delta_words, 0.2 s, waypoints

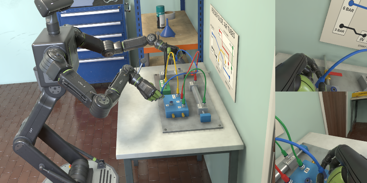R 62 865 1618, 70 68 20, 28 0 -96, 1, tips 18 35 106, 19 57 108, 6 45 62, -10 43 56, -22 42 51. L 183 871 2102, 25 62 -75, -95 2 -30, 2, tips 18 -34 106, 19 -56 108, 6 -45 63, -10 -43 56, -22 -42 51. Base. Camera 1802, -4 46 89, 100 8 0

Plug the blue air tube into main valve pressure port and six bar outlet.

R right 20 away 10 close 1t500516492i504483487m500500500r500500500l501499501 L near 20 close 2t503482490i503517488m500500500r500500501l501501501 B500499500
